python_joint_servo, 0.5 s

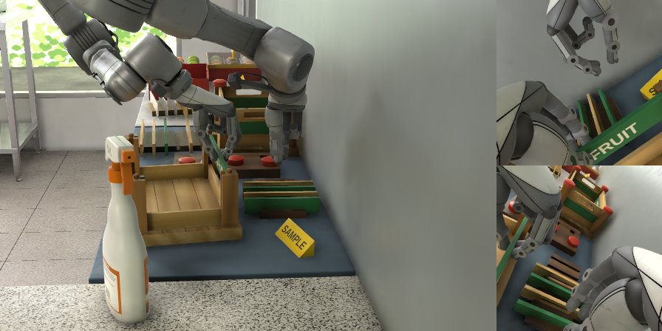R joints 44 61 -65 97 91 -38 -35, 612 -272 947, 1 2 -100, 39 92 2, 13, tips 16 36 134, 26 65 135, 7 65 135, -11 44 71. L joints 36 -1 -75 85 -8 -85 81, 519 -172 923, 10 0 -100, -99 10 -10, 2, tips 17 -42 134, 26 -61 135, 7 -61 134, -11 -46 60. Torso joints 909. Base. Camera 229 -1401 1336, 26 91 -33, 96 -27 1
right.servo_j([0.771, 1.068, -1.128, 1.701, 1.595, -0.670, -0.606])
right.gripper.move(0.013)
right.move_thumb(0.016, 0.036, 0.134)
right.move_index(0.026, 0.065, 0.135)
right.move_middle(0.007, 0.065, 0.135)
right.move_ring(-0.011, 0.044, 0.071)
left.servo_j([0.631, -0.014, -1.311, 1.486, -0.147, -1.480, 1.417])
left.gripper.move(0.002)
left.move_thumb(0.017, -0.042, 0.134)
left.move_index(0.026, -0.061, 0.135)
left.move_middle(0.007, -0.061, 0.134)
left.move_ring(-0.011, -0.046, 0.060)
torso.move(0.909)
base.move(0.000, 0.000, 0.000)

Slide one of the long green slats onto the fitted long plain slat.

right.servo_j([0.767, 0.821, -1.062, 1.434, 1.768, -0.723, -0.959])
right.move_thumb(0.017, 0.036, 0.134)
right.move_middle(0.007, 0.064, 0.135)
left.servo_j([0.615, -0.021, -1.351, 1.389, -0.171, -1.399, 1.473])
left.gripper.move(0.000)
left.move_thumb(0.015, -0.054, 0.129)
left.move_index(0.025, -0.055, 0.133)
left.move_middle(0.007, -0.055, 0.132)
base.move(0.000, 0.000, -0.001)
